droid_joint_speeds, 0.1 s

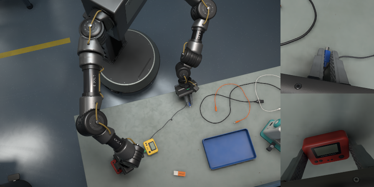R joints 93 62 -128 69 -69 -3 -144, 432 -689 18, -15 -31 -94, 89 -45 1, 74. L joints 69 -12 -98 66 -33 -40 -71, 584 -216 22, 56 -44 -70, -59 -81 3, 13. Torso joints 744. Camera 495 -575 1436, -12 18 -98, 86 52 0

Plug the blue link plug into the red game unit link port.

[0.00, 0.00, 0.00, 0.00, 0.00, 0.00, 0.00, 0.42, -0.02, 0.01, -0.04, 0.00, 0.09, 0.01, -0.02, 0.91, 0.000]
